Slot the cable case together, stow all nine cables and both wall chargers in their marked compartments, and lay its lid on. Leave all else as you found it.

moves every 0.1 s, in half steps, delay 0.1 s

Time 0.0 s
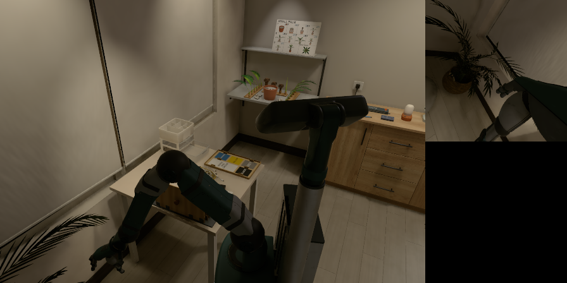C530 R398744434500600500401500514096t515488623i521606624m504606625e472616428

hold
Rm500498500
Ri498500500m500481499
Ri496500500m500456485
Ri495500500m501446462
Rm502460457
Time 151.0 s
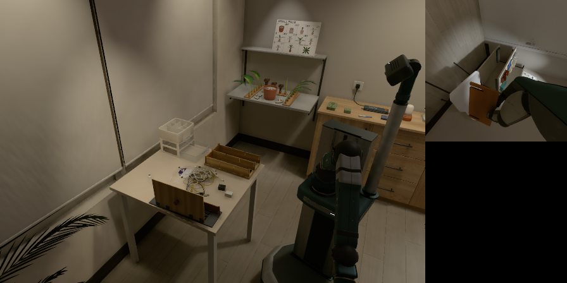C530 R578722358427552455557510418000t515538624i516553625m507544566e614637470

B569498465
B565498466
B562498468
B558498471
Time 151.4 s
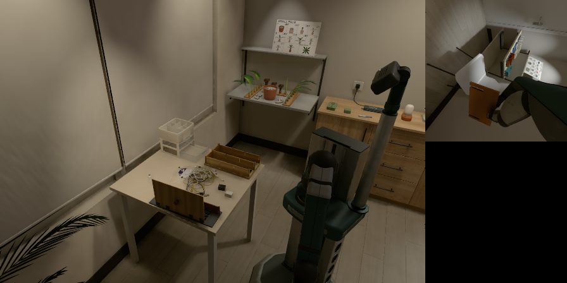C530 R539722347423552463548510413000t515538624i516553625m507544566e587637455

B554499474
B549499476
B543499478
R501498502 B538499480
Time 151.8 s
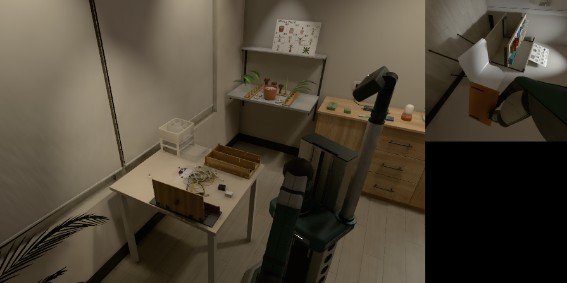C530 R509722341420552469542510410000t515538624i516553625m507544566e566637446

B532499485
R503498500 B526500488
B520500491
B513500493
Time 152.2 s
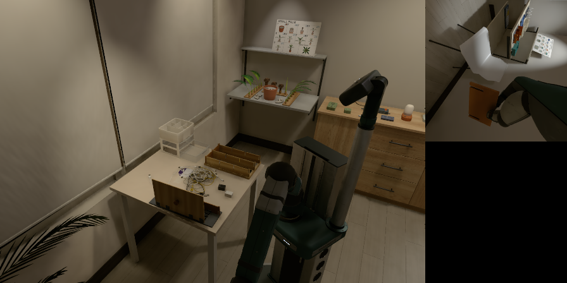C530 R492722338419552472538510408000t515538624i516553625m507544566e554637441

R501500502 B507500495
hold
hold
Rt500503499
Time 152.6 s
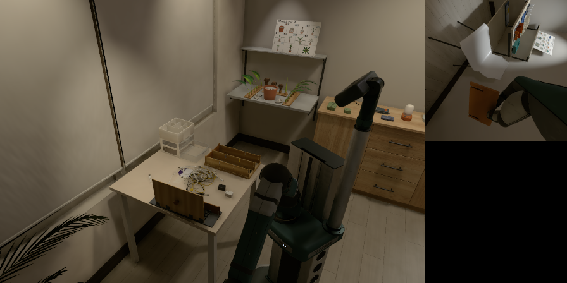C530 R488722338419552473537510408000t515538624i516553625m507544566e552637441

hold
hold
hold
R481496545500506500500
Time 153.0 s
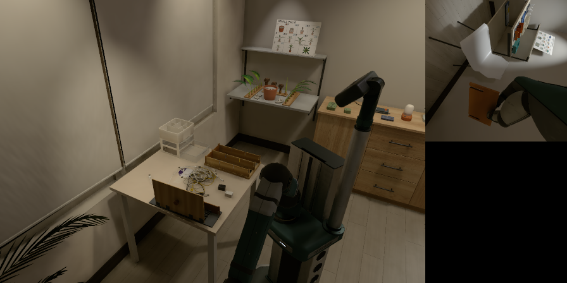C530 R488722338419552473537510408000t515538624i516553625m507544566e552637441

R460490589500514500500
R451486615499518498500t501504499i501495498
R450486614499518498500t501505499i501494498
R450490614500520500500t501507498i501494498m500500499
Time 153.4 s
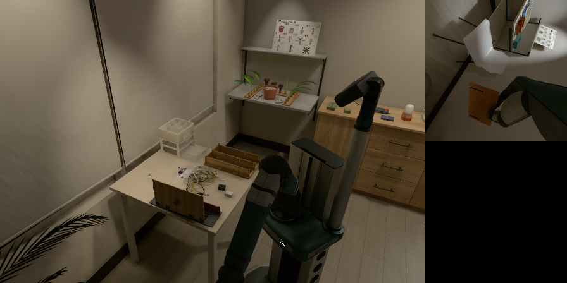C530 R482720353417552479530509405000t515538624i516553625m507544566e552632448

R448488615500520500500t501508498i501493498m500500498
R446488616499522498500t501508497i501492497m500500497
R445488615499522498500t501509497i502491496
R445488615498522501500m500501498
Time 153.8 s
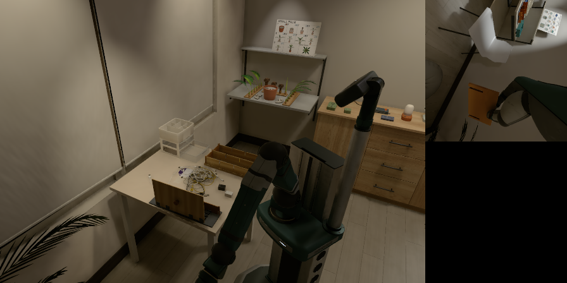C530 R471718379415552491515508401000t515538624i517552625m507544564e552625461

R445488618498522501500
R445488618500524500500
R445488615500524500500
R445486615500524500500
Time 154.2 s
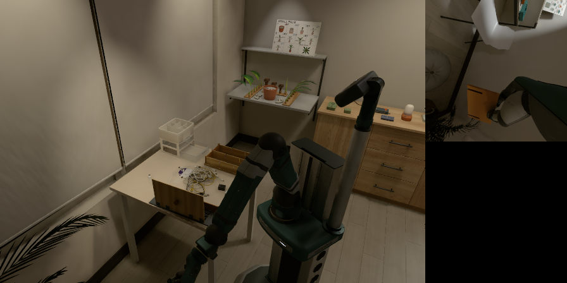C530 R462716399415552503501507400000t515538624i517552625m507545563e552622468

R448488618500526500500
R449488619500526500500
R453490621500526500500
R462490622498526501500
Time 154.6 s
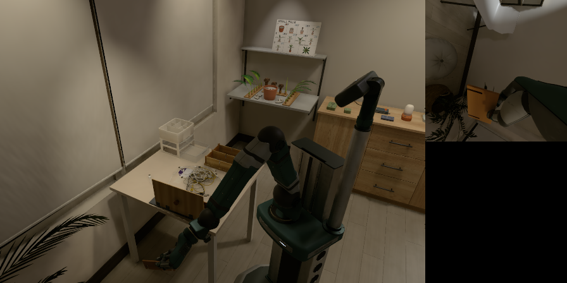C530 R451713425417552518482507402000t515538624i517552625m507545563e553620477

R474492624498526501500
R487496627498526501500
R497496629500526500500
R505498630500526500500
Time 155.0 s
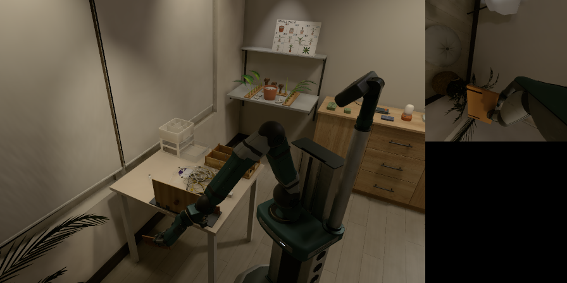C530 R447712450421552532466505406000t515538624i517552625m507545563e556618483

R509498628500526500500
R512500629498526501500
R512500629498528501500t502509497
R512500629500528500500
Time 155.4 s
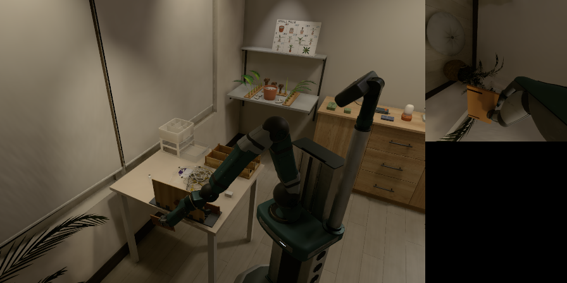C530 R449712475428552545449504414000t515538624i517552625m507545563e561616489

R512500629500528500500
R512500629500530500500
R512500632498530501500
R512500632498530501500
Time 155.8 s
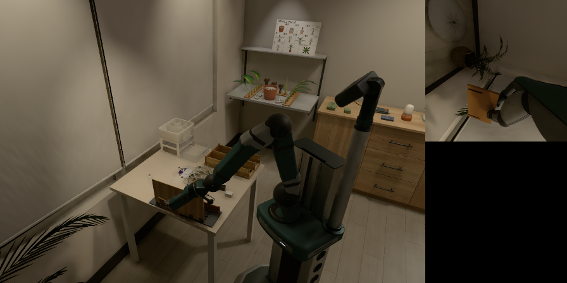C530 R452712497436553556435503424000t515538624i517552625m507545563e563615492

R513500630500530500500
R513498630500530500500
R514500622501528502500
R509500582501518502500
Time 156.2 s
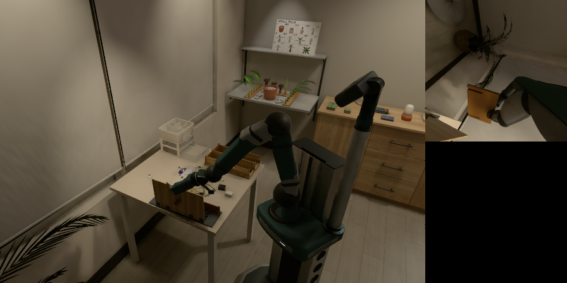C530 R455712522449553567421502438000t515538624i517552625m507545563e562616495

hold
R501498510
Rt502506498i500495498
R501500504t502504499i499498499m500499501
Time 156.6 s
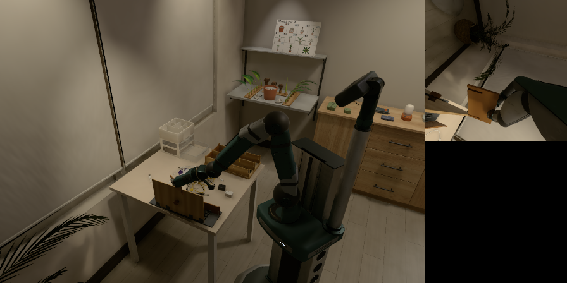C530 R456712533454552571417502445000t515538624i517553625m507545563e561616497

Rm500499502
Rt502503499m500499503
hold
hold
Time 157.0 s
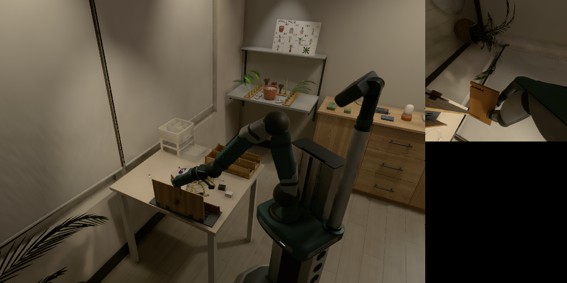C530 R456712533454552572417502445000t516538624i516554625m507544565e561616497

R505500549500512500500
R512500597498522501500
R513500623498528501500
R514500625498526501500t500505499i501495499m500500501
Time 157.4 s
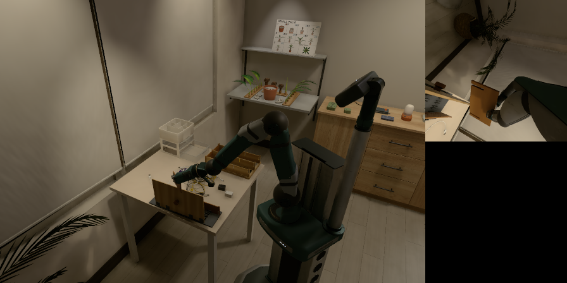C530 R457712542459552575413501451000t517538624i516554625m507544566e560616499

R515500626500526500500t500506498i501494498m499500500
R515500629501526502500t500507498i501493498m500500499
R515500629501524502500t500508497i501492497m500501498
R516500628501524502500t501509497m500501498
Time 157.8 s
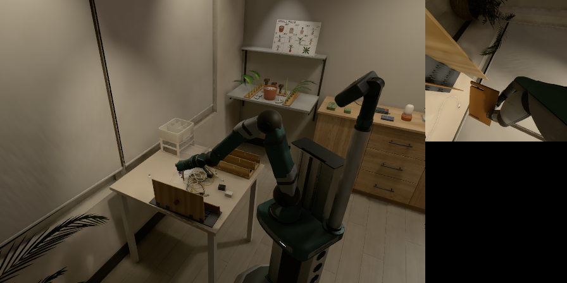C530 R460712570474553581405500469000t516538624i516553625m506544566e554619508

R516500628498524501500i502491497m500501498
R518500626500522503500
R525504623501522502500
R534508618501520502500
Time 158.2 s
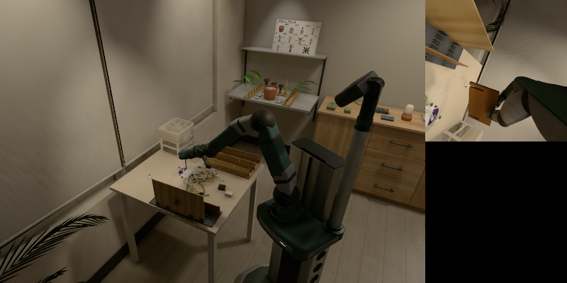C530 R464712596486553584401499485000t516539624i517553625m506545563e550623518

R545516612501520502500
R555522605501520502500
R564528598501520502500
R569530591498520501500
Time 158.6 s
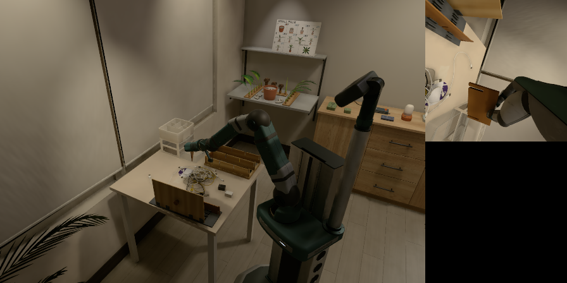C530 R472715615496553585400498497000t516539624i517553625m506545563e549627525

R572532585500520503500
R574532584501520502500
R574534584501518502500
R574534584500518500500
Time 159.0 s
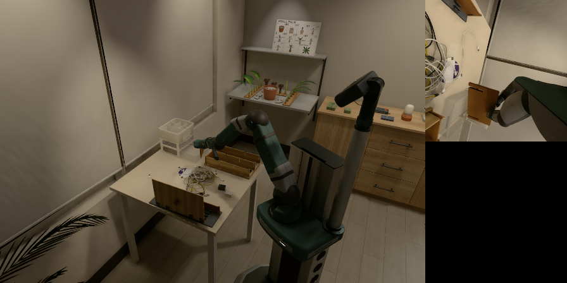C530 R486721633508553584401497511000t516539624i517553625m506545563e550632535

R576534583500518500500
R574532581501518502500
R573532583501518502500
R573532583501518502500
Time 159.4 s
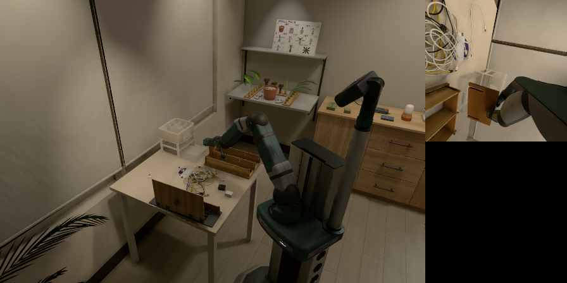C530 R501728650518553583403496524000t516539624i517553625m506545563e552639545

R573532583501516502500
R574532581501516502500
R574534581500516500500
R573534580500514500500
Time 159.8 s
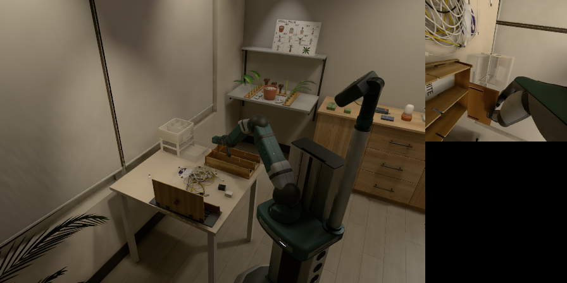C530 R516735667527553580406495535000t516539624i517553625m506545563e555647555

R560536567501512502500
R544538549501508502500
R522526526
R509510508502502499500t501507498i501493497m500500499
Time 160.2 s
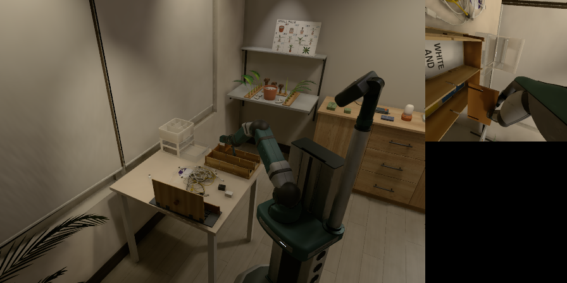C530 R529744681534554577410494544000t516539624i517553625m506545563e559659564

Rt501504499i500496498m500499500
R499500498500500500500t500503500i499497499m500499501
Rt500503499m500499503
R495506494505500503500
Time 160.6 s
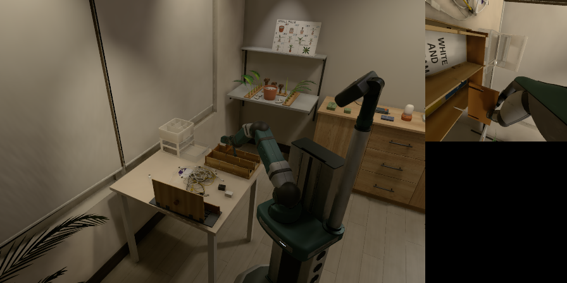C530 R530744682534553577410494544000t516538624i517553625m506545563e559660564

R495510488508500506500t501504499i501495499m500500502
R495514488
R498514494
R500512500
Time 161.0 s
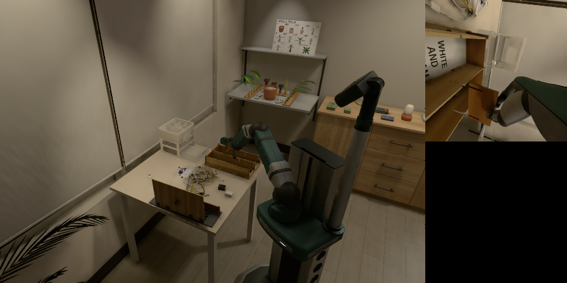C530 R529746680533552579410490544000t516538624i517553626m506544566e558660565

R500508500
R500506500
R500506500
R500506500
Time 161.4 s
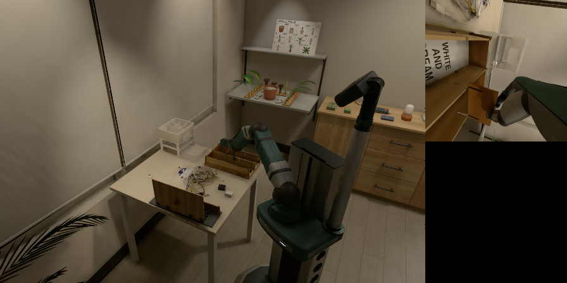C530 R529748680533552579410490544000t516538625i517553626m506544566e558661565

R500508500
R500508500t501506498i501495498
R500506500t501507498i501494498
Rt500505498i500496498
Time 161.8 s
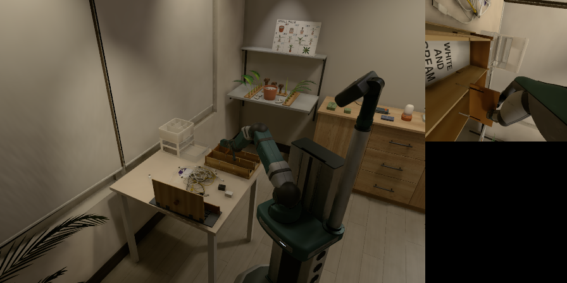C530 R529749680533552579410490544000t516538624i517553626m506544566e558662565

hold
Rt501504499
hold
R499498498
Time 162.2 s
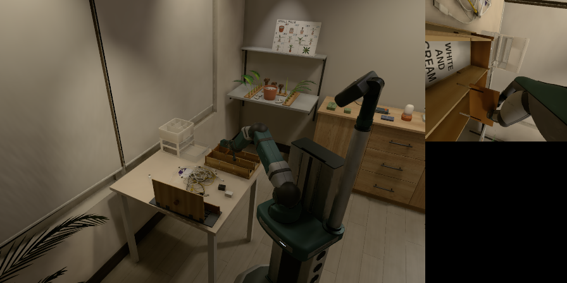C530 R529749680533552579410490544000t516538624i516553625m506544566e558662565

hold
hold
hold
R500508500
